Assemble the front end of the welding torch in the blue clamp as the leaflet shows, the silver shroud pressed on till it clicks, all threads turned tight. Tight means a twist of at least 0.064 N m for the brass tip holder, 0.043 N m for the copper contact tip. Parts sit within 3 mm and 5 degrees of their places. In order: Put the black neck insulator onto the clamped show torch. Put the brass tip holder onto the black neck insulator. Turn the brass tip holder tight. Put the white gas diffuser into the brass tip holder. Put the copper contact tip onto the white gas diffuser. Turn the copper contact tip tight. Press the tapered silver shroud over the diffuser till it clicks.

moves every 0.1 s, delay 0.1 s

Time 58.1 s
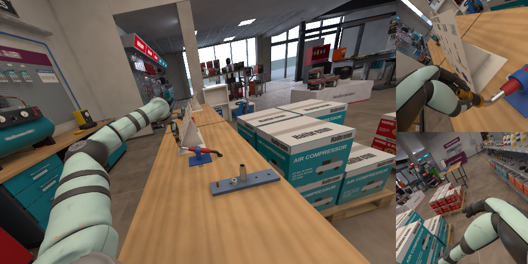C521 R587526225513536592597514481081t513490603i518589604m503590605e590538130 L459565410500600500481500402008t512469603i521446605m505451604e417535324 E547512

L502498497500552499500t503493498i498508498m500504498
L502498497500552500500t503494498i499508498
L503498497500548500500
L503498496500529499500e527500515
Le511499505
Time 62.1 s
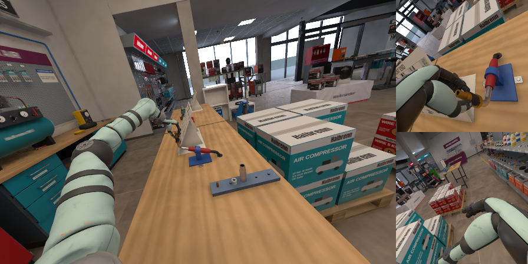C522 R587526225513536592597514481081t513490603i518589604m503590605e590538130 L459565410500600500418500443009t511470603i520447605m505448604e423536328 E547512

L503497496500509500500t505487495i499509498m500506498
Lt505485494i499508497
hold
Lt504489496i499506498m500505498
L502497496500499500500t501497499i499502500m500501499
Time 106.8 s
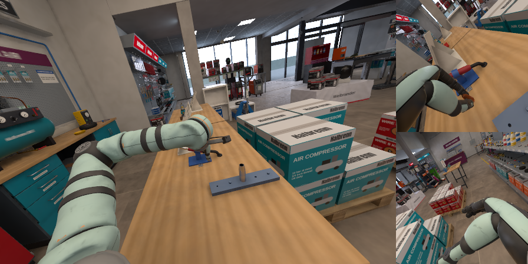C521 R587525225513536592597514481081t513490603i518589604m503590605e589538130 L495569361508598518515516402000t513470604i514453605m505462553e419536327 E547512

L479471525509486496500
L477472529506486496500
L475473532503486497500
L473476533502486498500
L473479534502485498500
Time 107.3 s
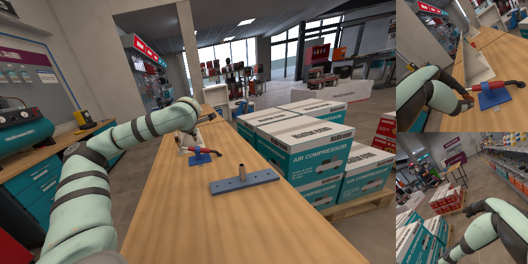C521 R587525225513536592597514481081t513490603i518589604m503590605e589538130 L483554377509595531541525412000t513470604i514453605m505462553e417535325 E547512

L472481535501485498500
L472484536501485498500
L473486536500485498500
L475489532496485499500e519499510
L479493528492486499500
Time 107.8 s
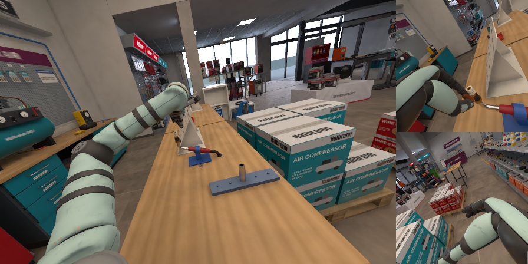C521 R587526225513536592597514481081t513490603i518589604m503590605e589537130 L468546398504595531565521427000t513470604i514453605m505462553e423535329 E547512

L483496523489488499500
L487499519487489500500
L490501516487489500500
L492505513488488500500
L494510508491488501500
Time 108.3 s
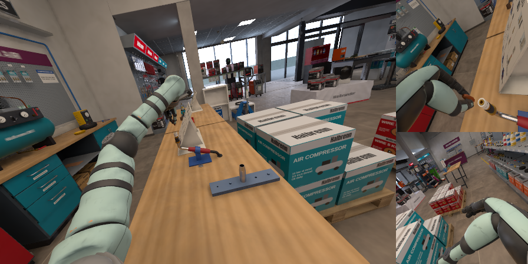C521 R587526225513536592597514481081t513490603i518589604m503590605e589538130 L460546409501600508581504441000t513470604i514453605m505462553e443535335 E547512

L496513504494489501500
L498514501497493501500t502490497i501509497
L499512499
L499506498
hold
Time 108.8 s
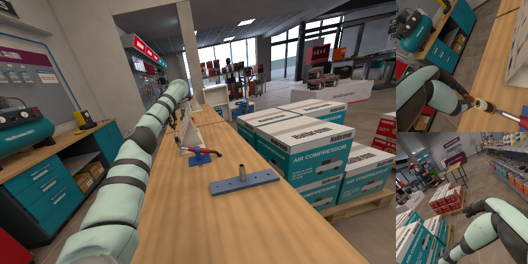C521 R587526225513536592597514481081t513490603i518589604m503590605e589538130 L458553411499600499588500453000t514470604i513453605m505462553e449536336 E547512

hold
hold
hold
hold
L500499497
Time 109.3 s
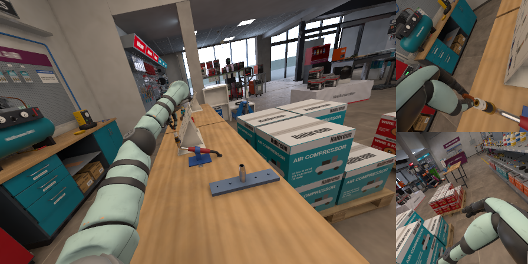C521 R587526225513536592597514481081t513490603i518589604m503590605e589538130 L458553411499600499588500452000t514470604i513453605m505462553e449536336 E547512

hold
hold
hold
L499500497501500499500
L499502496
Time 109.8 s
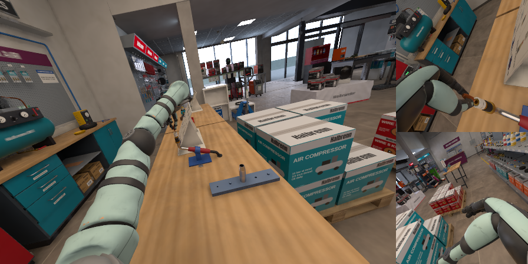C521 R587526225513536592597514481081t513490603i518589604m503590605e589538130 L459554411500600500588500452000t514470604i513453605m505462553e447537336 E547512

L498502497
L499501498
L500501498
L500501498
L500501499
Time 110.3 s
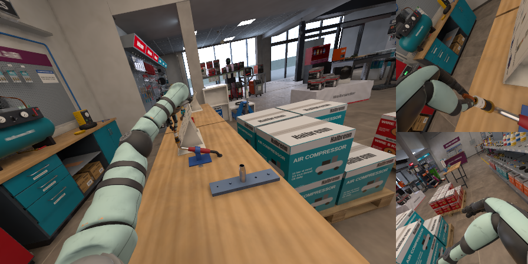C521 R587526225513536592597514481081t513490603i518589604m503590605e589538130 L458556410500600500588500452000t514470604i513453605m505462553e446538336 E547512

L499501498
L499501498
hold
hold
L500499498500501500500
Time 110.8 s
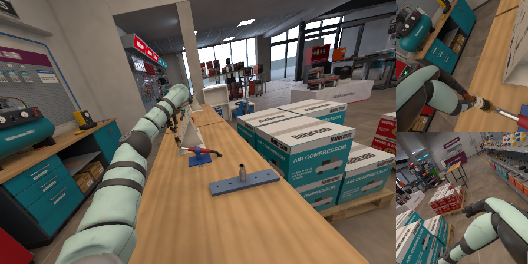C521 R587526225513536592597514481081t513490603i518589604m503590605e589538130 L458557410500600500588500452000t514470604i513453605m505462553e445538336 E547512

L500499498500507500500
L500498498500515500500
L500498498500530500500t500491497
L500498499500545499500
L499498499500551499500t499493498
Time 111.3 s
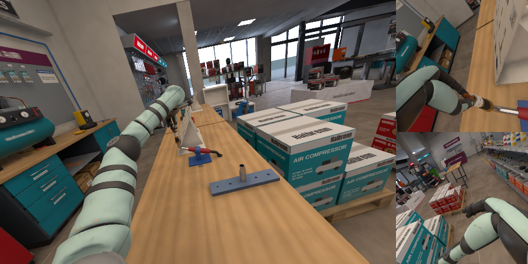C521 R587526225513536592597514481081t513490603i518589604m503590605e589538130 L458557410500600500559500419000t514469604i513452606m505462553e431539333 E547512

L500498499500552500500
L501498499500552500500
L501498499500552499500i502510497
L501498499500552499500t500494498i502510497
L501498499500552499500i502509497
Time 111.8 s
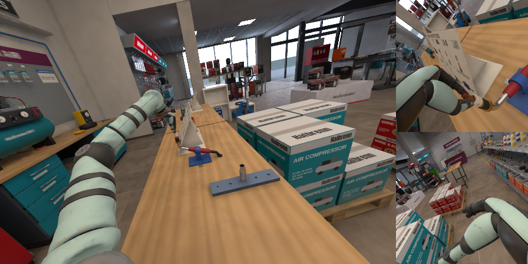C521 R587526225513536592597514481081t513490603i518589604m503590605e590538130 L459557411499600500464499407000t513469604i514451606m505462553e420539328 E547512

L501498499500549499500t500495499i501509497
L500498499501546499500t500496499i501508497
L501498497501532500500
L501499496500513501500t500496499i501506498m500500501
hold
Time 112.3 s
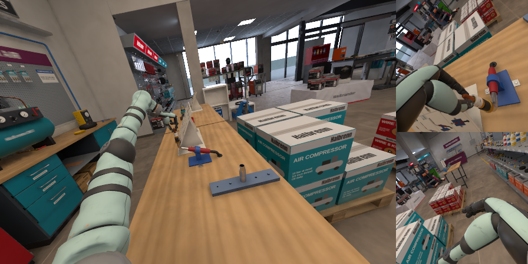C521 R587526225513536592597514481081t513490603i518589604m503590605e589538130 L459557411501600501414501449000t512470604i513452605m505462553e433540334 E547512

Lt502495498i501507498
Lt502496499i501506498
L500498497500499500500t501499500i501503499
L501498496500497500500t500501500i500501500
L500497496500483501500t500501500i500499500e475500491
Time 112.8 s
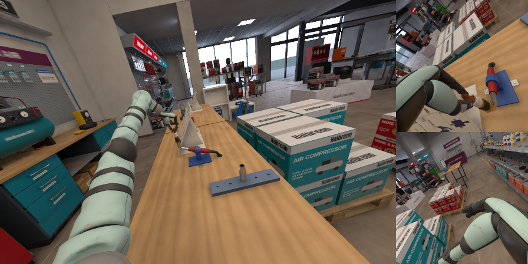C521 R587526225513536592597514481081t513490603i518589604m503590605e589538130 L459557411501600500415501448001t512471604i513451606m505462554e432541334 E547512

L499497497500465501500t500502500i500498500
L499499497500455499500t500502500i500498500
L500499498500452499500t500504500i499497499
L500499498500452499500i499497499
L501499499501452499500i499497499
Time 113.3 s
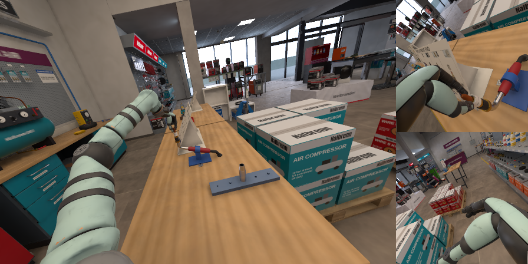C521 R587525225513536592597514481081t513490603i518589604m503590605e589537130 L459556410500600499487499401007t511475604i513447605m505462554e419538327 E547512

L500498499501452500500
L500498499500453500500t501500500i500499500m500502503
L500498499500453500500m500501503
L500499499500452501500i500501500m500502504
L500498498500452501500m500500506
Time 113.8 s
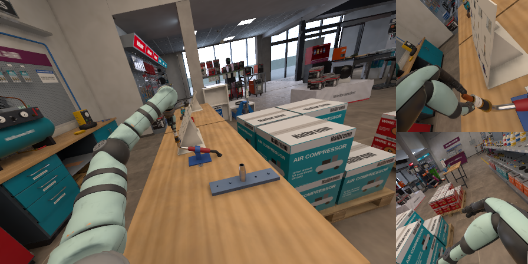C522 R587525225513536592597514481081t513490603i518589604m503590605e589537130 L458556410501600500564499423008t512475604i513445605m505464557e433539334 E547512

L500498498500453501500
L501498498500467501500
L501498497500486501500
hold
hold
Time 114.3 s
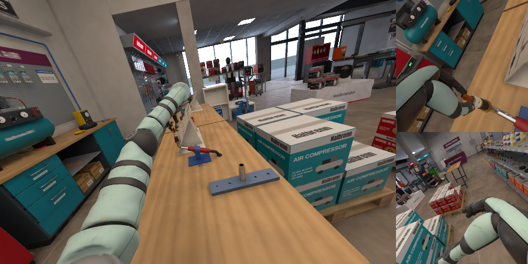C522 R586525225513536592597514481081t513490603i518589604m503590605e589537130 L458556410501600501592500462007t512475604i513446605m506464562e450538337 E547512

hold
hold
hold
L500499498
hold
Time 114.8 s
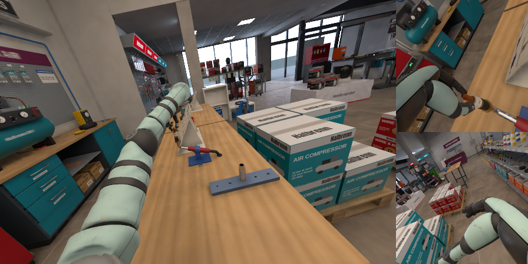C522 R587525225513536592597514481081t513490603i518589604m503590605e589537130 L459556410500600501592500461007t512475604i513446605m506464562e450538337 E547512

L499499498
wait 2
Lt500497500i500503500
Lt500496500i500504500
Lt500496500
Lt500496500i500504500
Lt500499500i500501500
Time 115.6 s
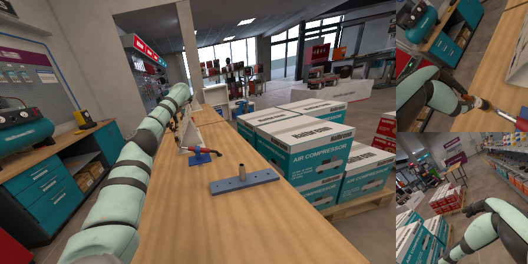C522 R587525225513536592597514481081t513490603i518589604m503590605e589537130 L459556410500600500592500461001t512471604i513450605m506464562e450538337 E547512

Lt501495498i501505498m500500499
Lt501491497i501509497m500500497
Lt501491497
L500498498500506500500i501509497m500500497
L500498499500524500500t501491497m500500497e469502496
L499498499500541500500
L499498498500547500500m500500497
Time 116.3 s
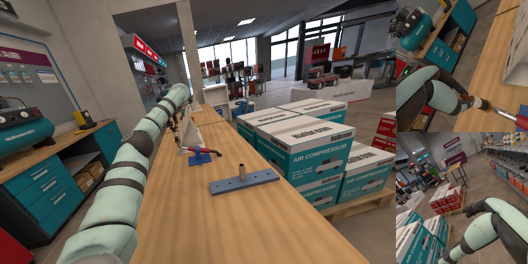C521 R587526225513536592597514481081t513490603i518589604m503590605e589538130 L459557411500600500574500433000t512469604i513451605m506464557e438539335 E547512

L499498498500548500500
L500498499500549499500
L500498498500549499500m500500498
L500497498500549499500
L500497499500548499500
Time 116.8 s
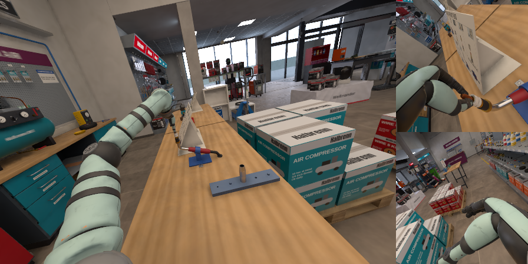C521 R587526225513536592597514481081t513490603i518589604m503590605e589538130 L459557411500600500491500400000t513468604i513450605m506463554e420539328 E547512

L500498499500548499500i502510497m500499499
L500498498501548500500
L500497499501548500500
L500497499500542500500
L501498497500524500500
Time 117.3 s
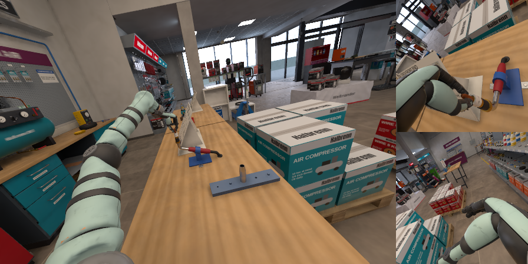C521 R587526225513536592597514481081t513490603i518589604m503590605e589538130 L459557411501600500418501443000t514469604i514451605m506462553e430541333 E547512

hold
L500498497
L500498497500500501500
hold
hold
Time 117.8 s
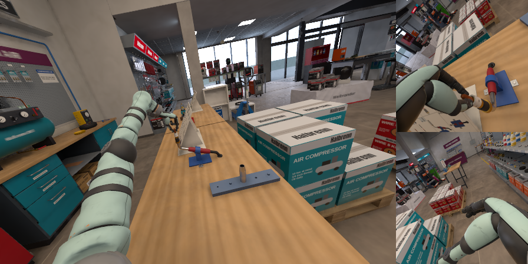C521 R587526225513536592597514481081t513490603i518589604m503590605e589538130 L459557411501600500414501449000t512469604i514451605m506462553e433541334 E547512

L500498498500498501500t501494498i500506498
L500498498500494501500t500499500i500501500
L500497498500478500500t500501500i500499500e473500490
L499497498500461500500t500501500i500498500
L499499497500454500500t500501500i500498500
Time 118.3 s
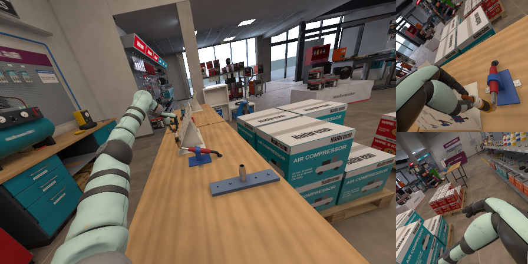C521 R587526225513536592597514481081t513490603i518589604m503590605e589538130 L459557411500600500428500430002t512471604i514450605m506462553e423540330 E547512

L500498497501452499500t500502500i500497500
L501498498501452499500
L501498499500453499500
L500499499500452499500t501501500m500500501
L500499499500452500500t501502500m500501504
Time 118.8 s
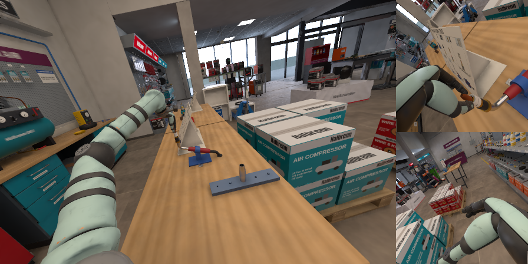C521 R587526225513536592597514481081t513490603i518589604m503590605e589538130 L459557410501600499511499401005t512473604i514447605m506462553e423539330 E547512

L500498499500452501500m500500505
L500497499500452501500t500502500i499499500m500502504
L500498498500452501500m499500505e552496513
L500499498500456501500m499500504
L500498497500473501500
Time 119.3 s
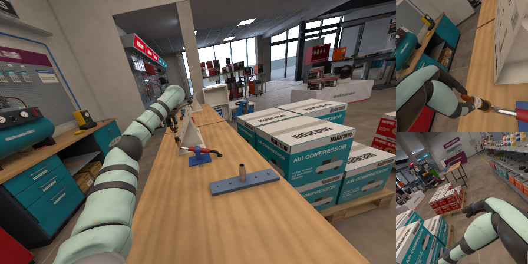C521 R587526225513536592597514481081t513490603i518589604m503590605e589538130 L459557411502600500585499447007t512475604i513446605m505464560e446538336 E547512

L500498497m500500502
L499498498500498501500
hold
hold
Lt500498500i500503500
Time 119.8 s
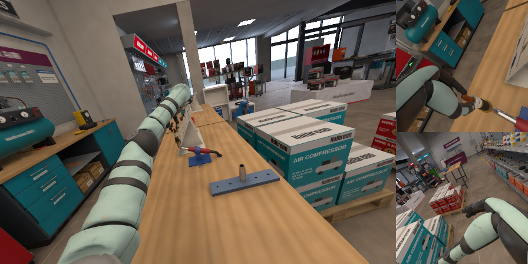C521 R587526225513536592597514481081t513490603i518589604m503590605e589538130 L459557411501600501592500462007t512475604i513446605m505464562e451538337 E547512

Lt500496500i500505500
Li500505500
Lt500496500i500504500
Lt500498501i500502500
Lt501498499i501505498m500500499
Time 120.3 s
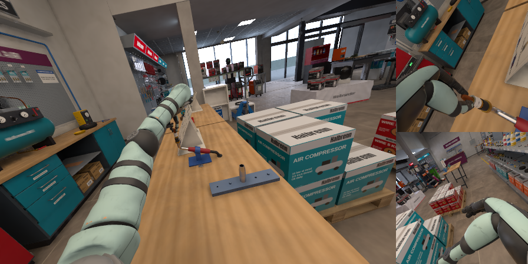C521 R587526225513536592597514481081t513490603i518589604m503590605e589538130 L459557411500600500592500462001t513471605i513451606m505464562e451538337 E547512

Lt501494498i502508497m500500498
Lt501492496i502510496m500500497
L500498498500504500500t501492497
L500498498500521500500t501491497i501510497m500500497
L500498498500538500500
L499498497500546500500m500500497
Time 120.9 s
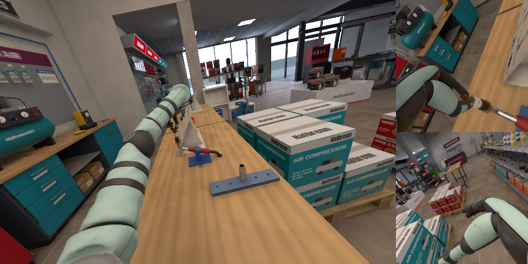C521 R587526225513536592597514481081t513490603i518589604m503590605e589538130 L459557411500600500582500443000t513470603i513452605m505464559e439540336 E547512

L500498498500548500500
L500497498500549499500
L500497498500549499500i502511496m500500498
L500498498500549499500
L500497498500549499500
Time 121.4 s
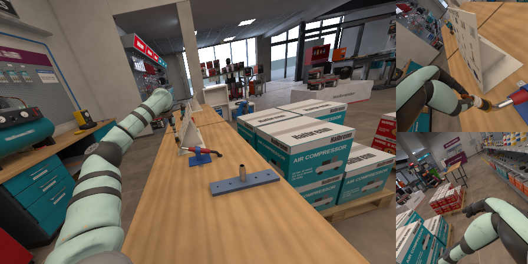C521 R587526225513536592597514481081t513490603i518589604m503590605e589538130 L459557411499600500504500400000t513469603i513451606m505463556e420539328 E547512

L500497498500548499500t500493498m500500498
L500497498500548499500
L500497498500548500500e526506514
L500498498501544500500m500499499
L500498498501528500500
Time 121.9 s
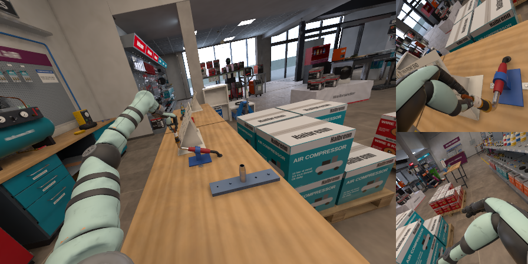C522 R587526225513536592597514481081t513490603i518589604m503590605e589538130 L459557411500600500419501442000t513470604i514452605m505463553e429541332 E547512

L500498497500510500500
hold
hold
L500498497500498501500t500494498i501508497
L500498497500494501500t500498499i500503499
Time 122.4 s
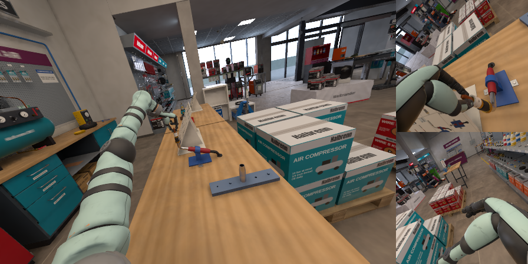C521 R587526225513536592597514481081t513490603i518589604m503590605e589538130 L459557411501600500414501449000t513470604i514452605m505462553e432540333 E547512

L499497498500478500500t500501500i500499500
L499497498500461500500i500499500
L499498497500453499500t501502500i500498500
L500499497501452499500t501503500i500498500
L501499498501452499500t500503500i500498499
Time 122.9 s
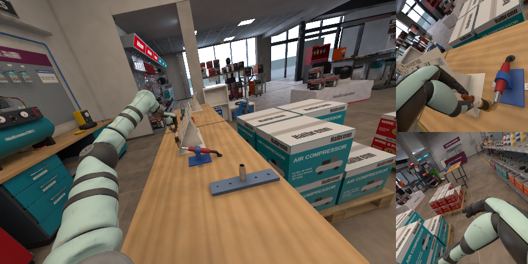C521 R587526225513536592597514481081t513490603i518589604m503590605e589538130 L459557410500600500457500410003t513472604i513449606m505462553e419539327 E547512

L501499499500452499500t500501500
L501499499500452500500
L500498499500452500500i500499500
L500498499500452500500t500501500m500500503e536500514
L500498499500452501500m500501504
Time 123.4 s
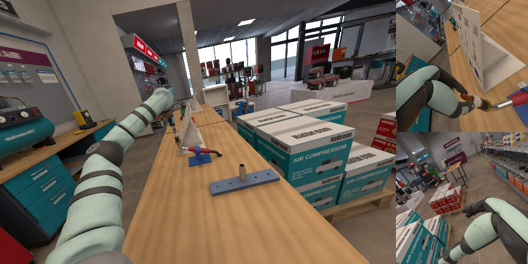C521 R587525225513536592597514481081t513490603i518589604m503590605e589537130 L459557410502600499554498416006t513474604i513447605m505462553e430539333 E547512

L500497498500452502500m500501507
L500498498500456501500i499499500m500500504
L500498498501473501500m500499503
L500498497500490502500m500500502
L499499497500498501500m500500502
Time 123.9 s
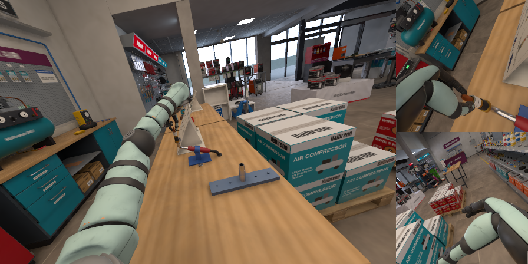C522 R586525224513536592597514481081t513490603i518589604m503590605e589537130 L458556410501600500592500462007t513475604i513445605m505463560e450537336 E547512

L499499498m500500502
hold
Lt500499500i500502500m500500501
Lt500497500i501504500
hold
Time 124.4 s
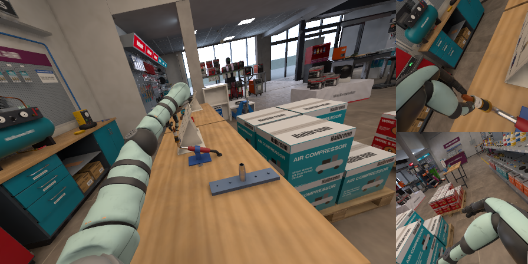C522 R586525225513536592597514481081t513490603i518589604m503590605e589537130 L458556410500600500592500462006t513474604i513447605m505463562e450537336 E547512

Li500504500
Lt500497500i500504500
hold
Lt500501501i500501500
Lt500498499i501504498
Lt500493498i501508497m500500497
Lt501491497i502510497
L500498498500504500500
